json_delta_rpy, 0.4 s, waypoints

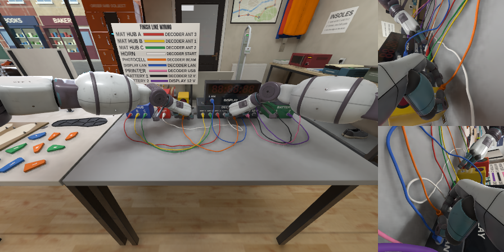R 931 -266 31, 67 -10 -74, 2 99 -12, 0, tips 24 46 133, 27 73 135, 9 54 81. L 930 35 28, 66 1 -75, -2 100 0, 0, tips 25 -44 133, 32 -71 135, 9 -54 80. Base. Head 0 33. Camera 266 0 393, 84 0 -54, 0 -100 0

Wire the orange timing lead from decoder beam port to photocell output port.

{"right": {"position": {"x": 8.5, "y": -0.4, "z": -4.8}, "rotation": {"roll": -0.4, "pitch": 0.0, "yaw": -0.2}, "thumb": {"thumb_x": 1.7, "thumb_y": 14.9, "thumb_z": -8.5}, "index": {"index_x": 2.5, "index_y": -13.5, "index_z": -7.1}, "middle": {"middle_x": 0.0, "middle_y": 1.1, "middle_z": -1.0}}, "left": {"position": {"x": 7.4, "y": -0.9, "z": -1.8}, "thumb": {"thumb_x": 1.1, "thumb_y": -9.0, "thumb_z": -4.0}, "index": {"index_x": -1.4, "index_y": 8.5, "index_z": -4.7}, "middle": {"middle_x": 0.0, "middle_y": -0.4, "middle_z": -0.6}}, "base": {"forward": 0.2, "left": -0.1, "turn_left": 0.0}}
